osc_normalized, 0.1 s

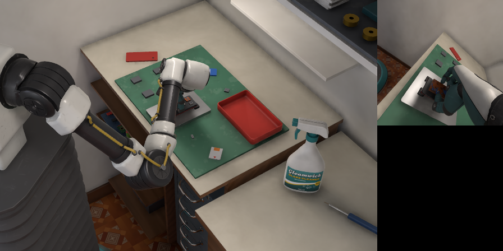R 427 -306 942, 1 0 -100, 59 80 0, 17, tips 17 24 107, 17 69 108, 6 44 64, -10 41 57, -22 41 52. Base. Camera -716 -800 2172, 64 25 -73, 35 -94 -1

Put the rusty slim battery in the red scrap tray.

[0.009, -0.011, -0.001, 0.000, 0.000, 0.000, 0.95, 0.000, 0.000, 0.000, 0.000, 0.000, 0.000, 0.000, 0.000, 0.000, 0.000, 0.000, 0.000, 0.000, 0.000, 0.000, 0.000, 0.000, 0.000]
